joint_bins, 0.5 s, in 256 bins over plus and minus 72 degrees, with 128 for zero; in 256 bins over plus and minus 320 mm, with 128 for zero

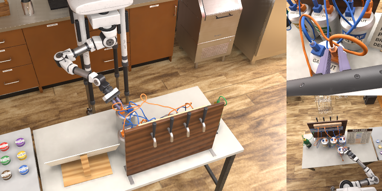R joints 91 78 -96 128 -114 39 13, 734 -75 958, 71 39 -58, 49 -87 1, 17. Torso joints 677. Base. Camera 2067 -445 2450, -66 26 -71, 36 93 1

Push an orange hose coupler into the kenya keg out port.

127 128 127 126 128 128 127 1 128 128 128 128
